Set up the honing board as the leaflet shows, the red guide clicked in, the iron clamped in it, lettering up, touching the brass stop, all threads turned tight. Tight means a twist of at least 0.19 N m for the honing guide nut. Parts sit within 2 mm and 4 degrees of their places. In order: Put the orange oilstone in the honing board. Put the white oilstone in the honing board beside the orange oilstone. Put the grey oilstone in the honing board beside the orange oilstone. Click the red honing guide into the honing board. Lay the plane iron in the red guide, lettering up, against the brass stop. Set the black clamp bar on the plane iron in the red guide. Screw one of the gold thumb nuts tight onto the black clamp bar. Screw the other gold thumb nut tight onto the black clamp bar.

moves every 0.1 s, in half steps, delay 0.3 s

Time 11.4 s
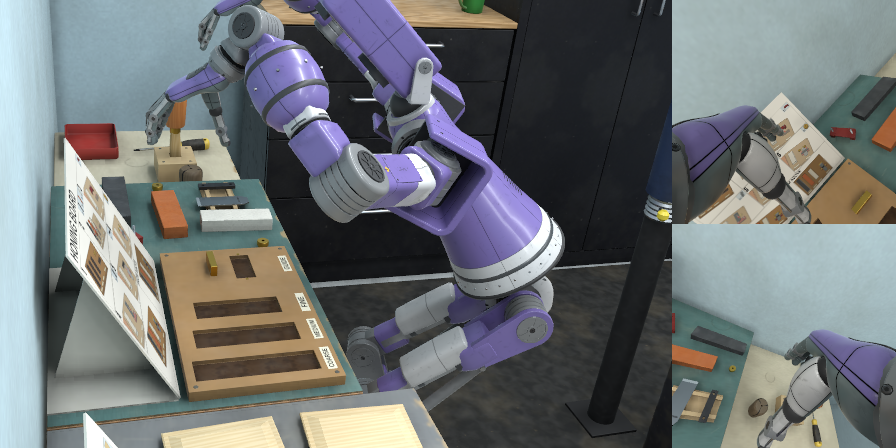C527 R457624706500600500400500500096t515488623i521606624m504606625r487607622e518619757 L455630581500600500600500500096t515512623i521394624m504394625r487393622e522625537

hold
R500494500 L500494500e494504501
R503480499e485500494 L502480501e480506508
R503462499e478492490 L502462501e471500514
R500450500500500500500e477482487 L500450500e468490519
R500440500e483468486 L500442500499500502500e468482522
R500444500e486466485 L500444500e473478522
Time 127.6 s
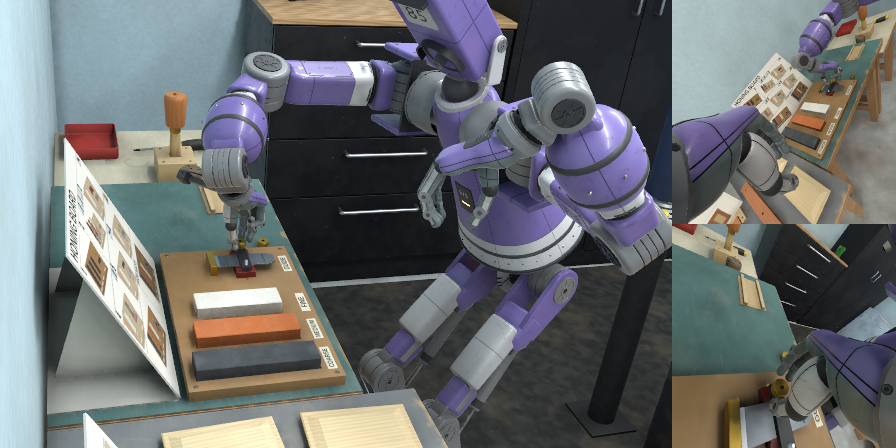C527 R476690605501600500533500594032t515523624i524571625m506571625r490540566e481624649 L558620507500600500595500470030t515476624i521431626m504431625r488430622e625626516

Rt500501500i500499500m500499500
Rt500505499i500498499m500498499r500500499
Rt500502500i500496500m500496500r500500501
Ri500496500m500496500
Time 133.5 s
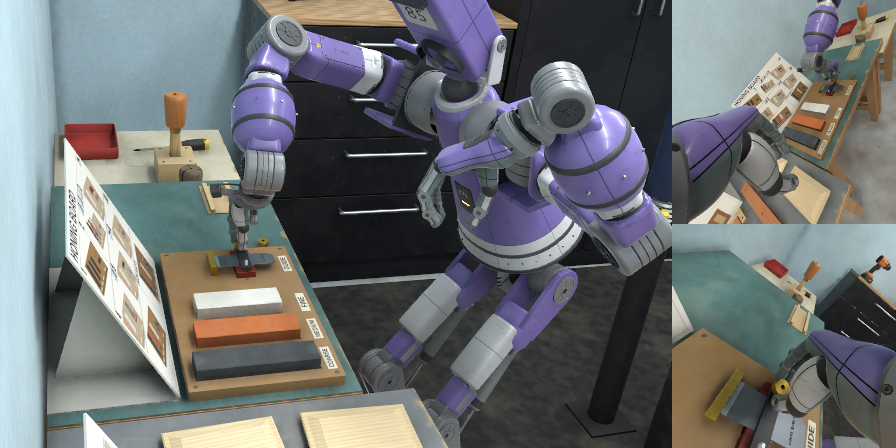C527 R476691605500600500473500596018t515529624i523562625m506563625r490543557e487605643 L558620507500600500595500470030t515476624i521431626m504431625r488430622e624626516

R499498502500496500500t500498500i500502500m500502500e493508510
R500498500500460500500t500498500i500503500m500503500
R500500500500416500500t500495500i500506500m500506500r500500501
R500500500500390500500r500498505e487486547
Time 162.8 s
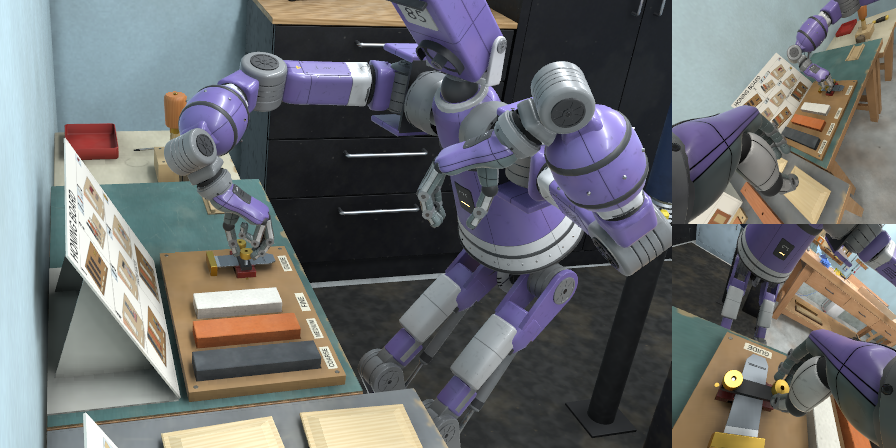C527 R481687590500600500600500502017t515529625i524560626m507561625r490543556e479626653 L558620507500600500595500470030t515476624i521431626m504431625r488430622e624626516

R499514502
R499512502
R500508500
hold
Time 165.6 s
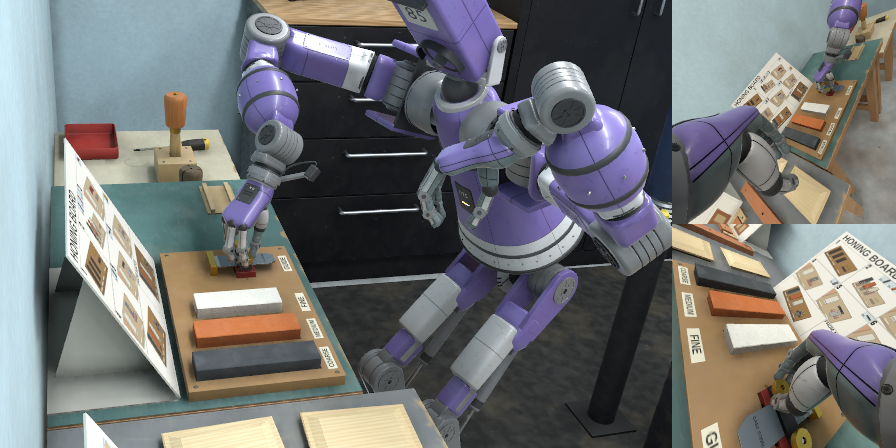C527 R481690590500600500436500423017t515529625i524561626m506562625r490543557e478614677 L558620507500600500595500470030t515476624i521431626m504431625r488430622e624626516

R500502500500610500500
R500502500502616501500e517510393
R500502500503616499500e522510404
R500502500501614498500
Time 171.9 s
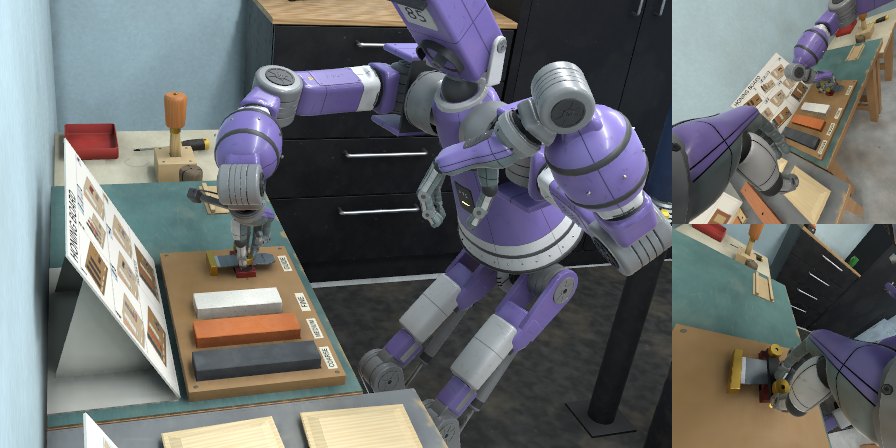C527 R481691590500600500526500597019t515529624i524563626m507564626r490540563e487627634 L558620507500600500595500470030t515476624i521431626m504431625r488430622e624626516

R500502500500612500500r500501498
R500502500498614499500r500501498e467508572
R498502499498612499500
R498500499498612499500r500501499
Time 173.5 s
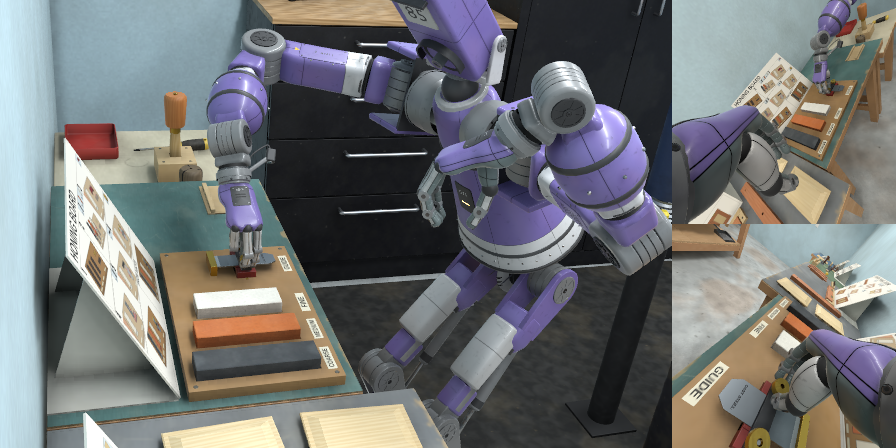C527 R481691590499600500522500402018t515530624i524563626m506562625r490542558e478617682 L558620507500600500595500470030t515476624i521431626m504431625r488430622e625626516

R500502500500558500500
R500500500500558500500
R498500499500558500500
R498500499498564499500
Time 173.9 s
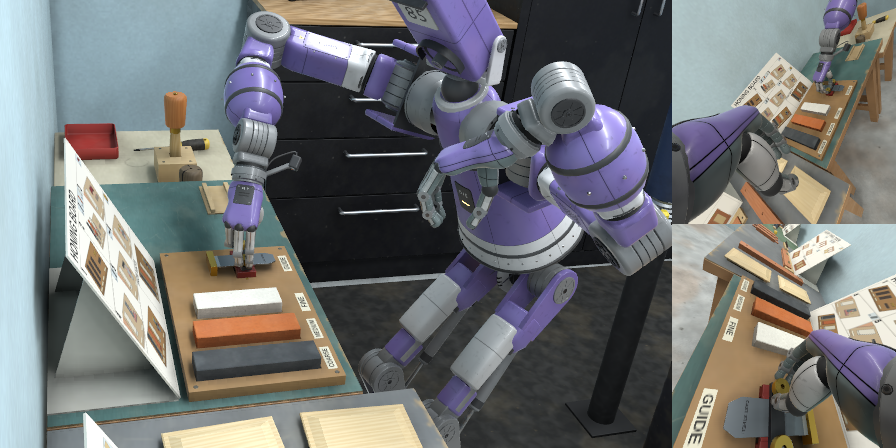C527 R481691590500600500479500402017t515530624i524562625m506562626r490543557e478614683 L558620507500600500595500470030t515476624i521431626m504431625r488430622e624627516

R500500500500570500500e496508461
R500502500500582500500
R498500499500594500500e499504420
R498500499500608500500
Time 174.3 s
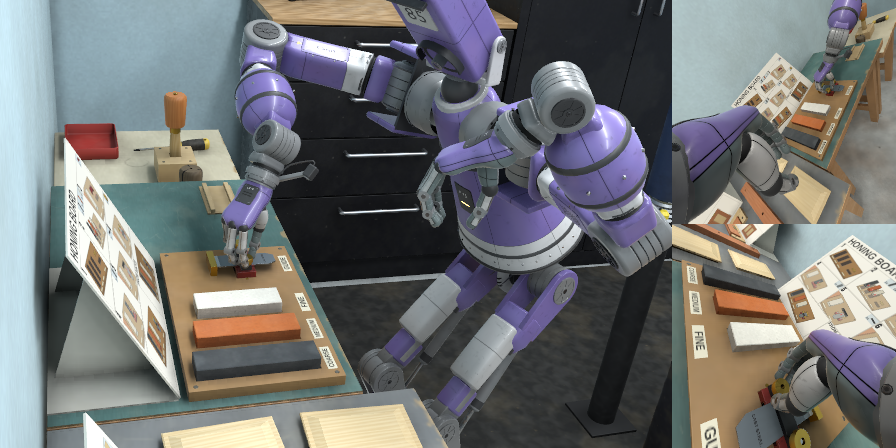C527 R481691590500600500440500420018t515529624i524562625m506562626r490543557e477617678 L558620507500600500595500470030t515476624i521431626m504431625r488430622e624627516

R498500499502612501500e512506394
R500500500502614501500e519504394
R500500500502612501500
R500500500500612500500e525508418
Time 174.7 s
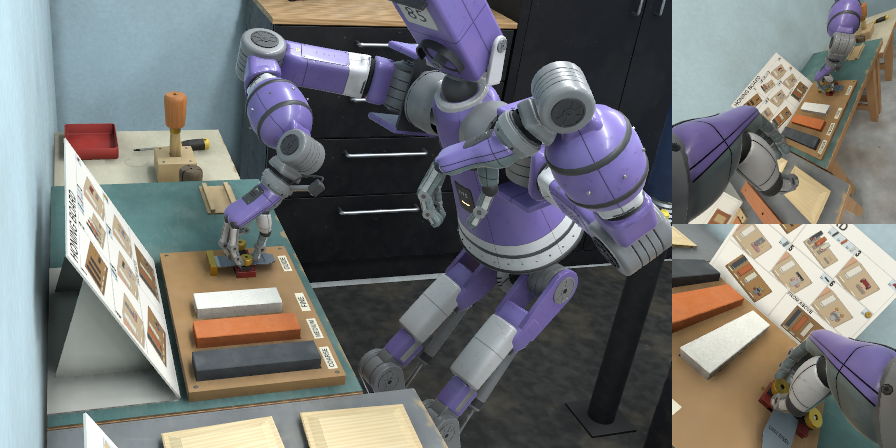C527 R481691590500600500403500475018t515529625i524562625m506562626r490543557e478619661 L558620507500600500595500470030t515476624i521431626m504431625r488430622e624626516

R500500500500614500500e530496421
R498500499500614500500e529496433
R498500499500606500500e526500445
R500500500501574498500t504509498i499496499
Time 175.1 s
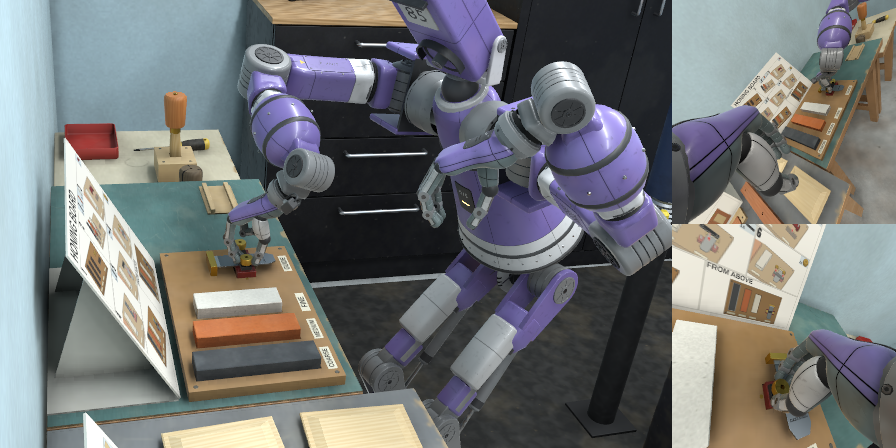C527 R481691590500600499414500551018t514529625i524562625m506562626r490543557e483620643 L558620507500600500595500470030t515476624i521431626m504431625r488430622e625626516

hold
R498500499500508500500
R498500499
R498500499500500500500
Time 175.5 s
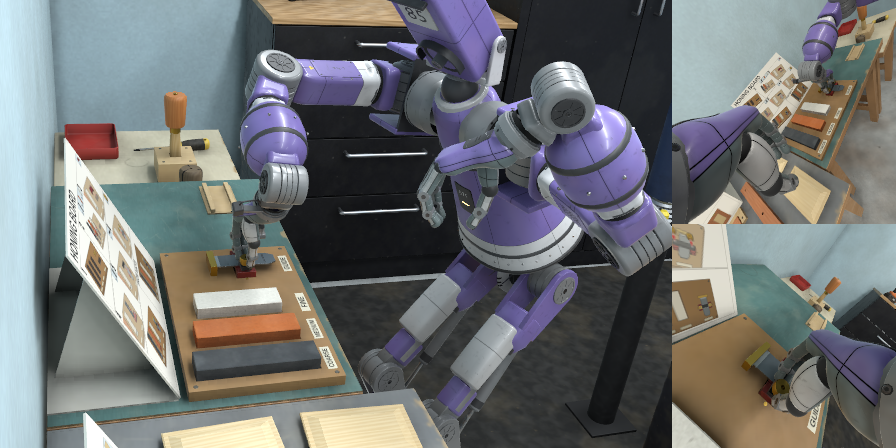C527 R481691590499600500457500590018t514529625i524562625m506562626r490543557e486620636 L558620507500600500595500470030t515476624i521431626m504431625r488430622e624627516

hold
hold
Rt502507499i499496499m500497499
R498498499t501503500i500499500m500499500
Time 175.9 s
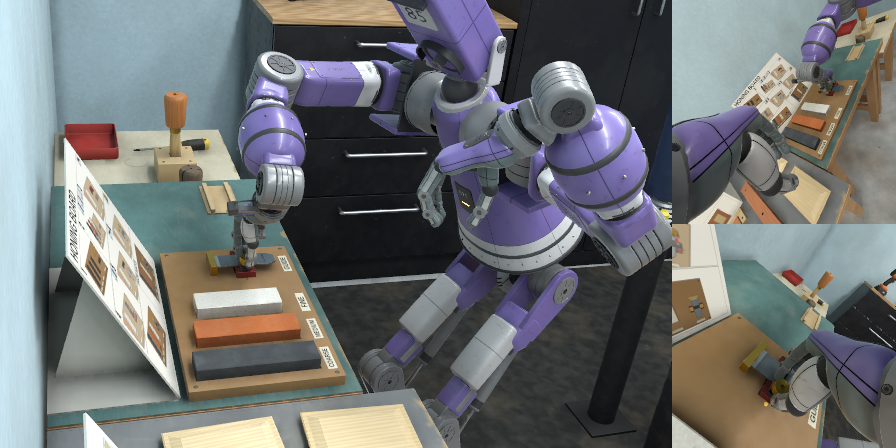C527 R481691590500600500460499592018t515529625i523562626m506562626r490543557e487620636 L558620507500600500595500470030t515476624i521431626m504431625r488430622e624627516

Rt500499500i500501500m500501500
R498498499500492500500t500499500i500501500m500501500
R498500499500456500500t500498500i500502500m500502500e497480512
R500500500500414500500t500498500i500502500m500502500
R502500501500390500500t500495499i500506499m500505499r500500501e483460549
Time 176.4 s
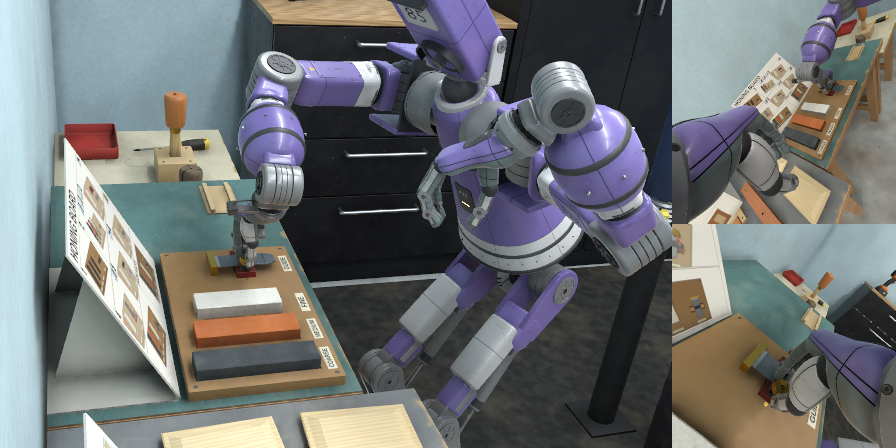C527 R481691590500600500459500591020t515528625i524563626m506563626r490543557e487620636 L558620507500600500595500470030t515476624i521431626m504431625r488430622e624627516

R502500501500386500500t500495499i500506499m500507499r500498504
R500500500500386500500t500497500i500505500m500505500r500499505e481468567
R500500500501388498500m500502500r500499505
R502500501501386498500r500499505e480478593
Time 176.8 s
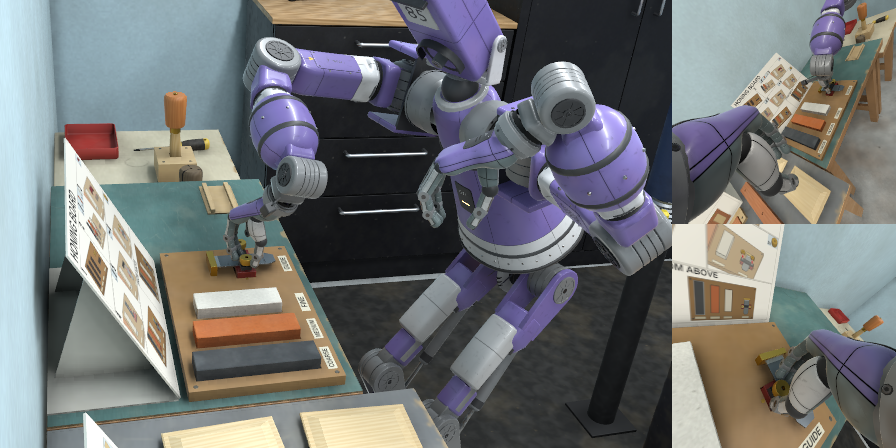C527 R480691590499600500410499544030t515523624i523569625m506569626r490542558e484613644 L558620507500600500595500470030t515476624i521431626m504431625r488430622e625626516

R502500501498388499500
R501500503498388499500t500501500e489490601
R499500502498392499500
R497498501500402500500e496508584
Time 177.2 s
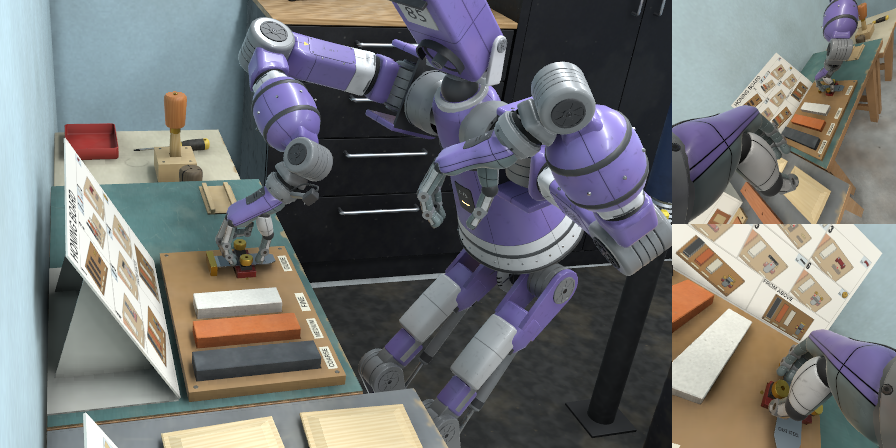C527 R481691590500600500406500465034t515522625i523571625m506571626r490541565e480609662 L558620507500600500595500470030t515476624i521431626m504431625r488430622e624627516

R497500501498416499500
R498500499499428497500e498518545
R497500498499436497500e498516530
R498500499499440497500r500500501e498516521
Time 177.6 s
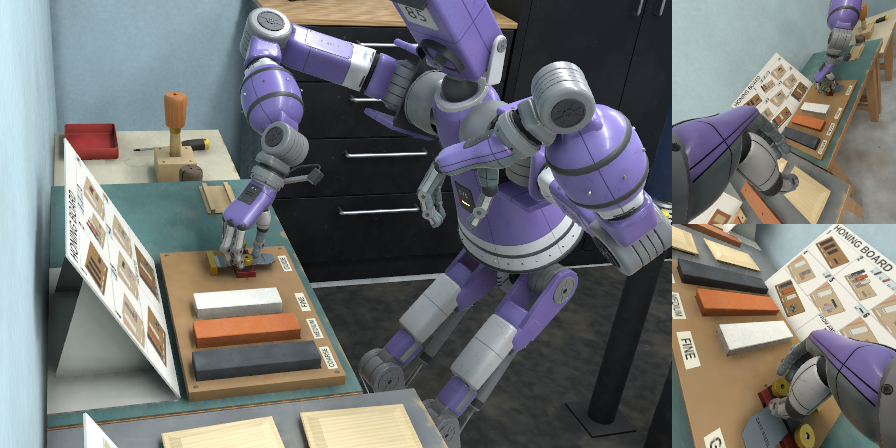C527 R481691590499600501450500413033t515523625i523571625m506571626r490540565e479610678 L558620507500600500595500470030t515476624i521431626m504431625r488430622e624626516

R497500501500438500500e496526519
R497500501499438502500
R497502501500436500500
R498500499500428500500
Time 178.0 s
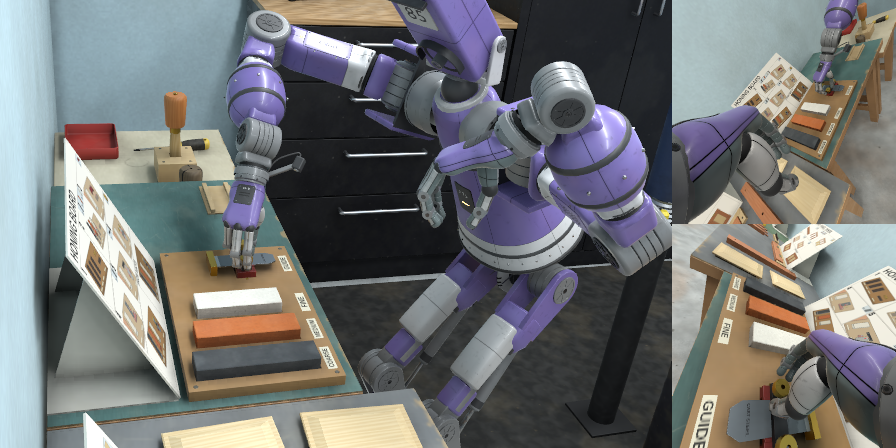C527 R481690590500600501492501400033t515523625i523571625m506571626r490540566e478613683 L558620507500600500595500470030t515476624i521431626m504431625r488430622e624626516

R501500498500418500500
R501500498500406500500
R500500500500396500500e495540429
R500500500500388500500
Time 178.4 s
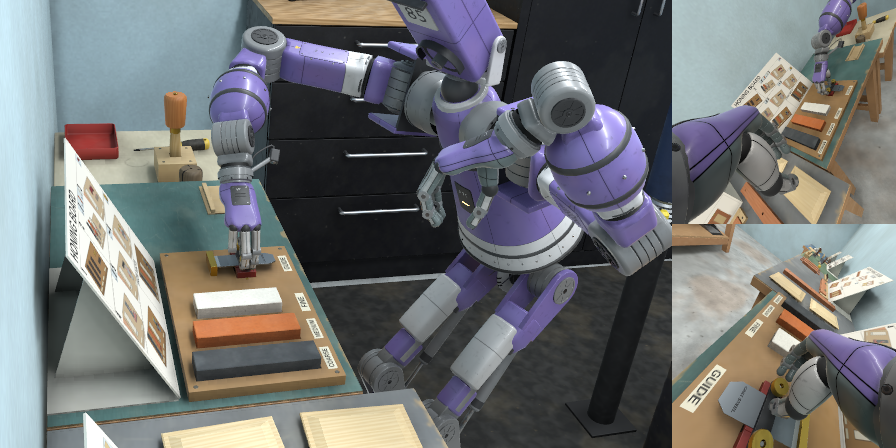C527 R480691590499600501534501406033t515523625i523571625m506571626r490540566e477620683 L558620507500600500595500470030t515476624i521431626m504431625r488430622e624626516

R501500498500386500500e508518394
R501502498502384501500
R501500498502384501500e524498383
R500500500502384501500e531490388
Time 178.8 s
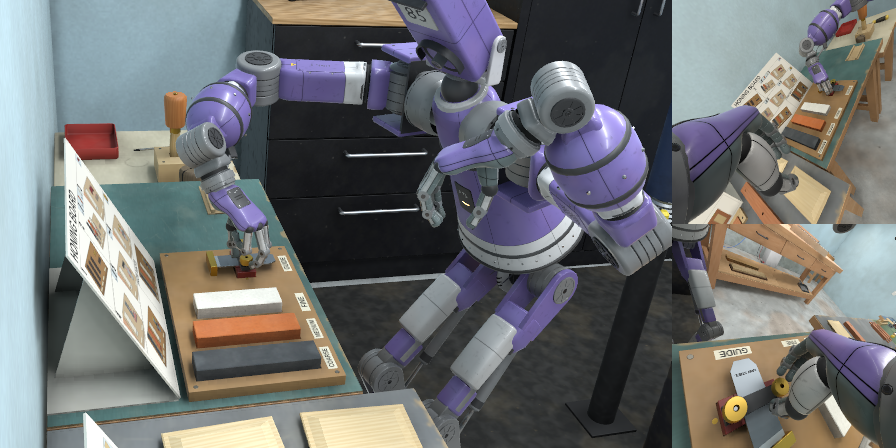C527 R481691590500600499592500461033t515523625i523571625m506571626r490540566e477631665 L558620507500600500595500470030t515476624i521431626m504431625r488430622e624626516

R497500501502386504500
R497500501502384504500e535490417
R498500499502386504500
R498498499502384504500e524478454
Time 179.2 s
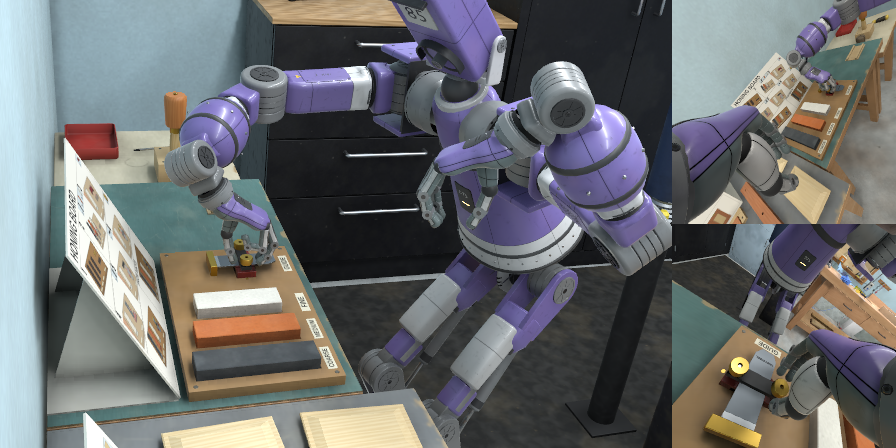C527 R481691590501600498591500541033t515523625i523571625m506571626r490540566e482630644 L558620507500600500595500470030t515476624i521431626m504431625r488430622e624626516

R497500501502386504500
R497500501502420504500
hold
R497498501501492503500
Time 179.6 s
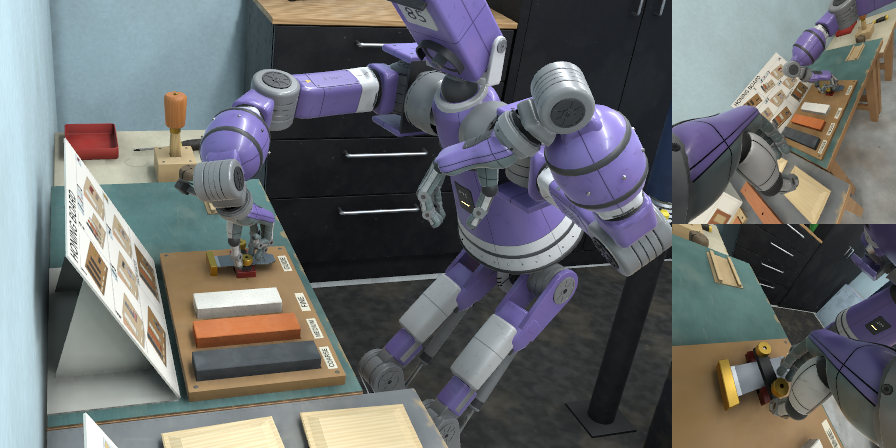C527 R481691590501600499535500594033t515523625i523571625m506571626r490540566e487627634 L558620507500600500595500470030t515476624i521431626m504431625r488430622e624627516

hold
R500500500
Rt500503500i500498500m500498500
Rt500506500i500493500m500492500
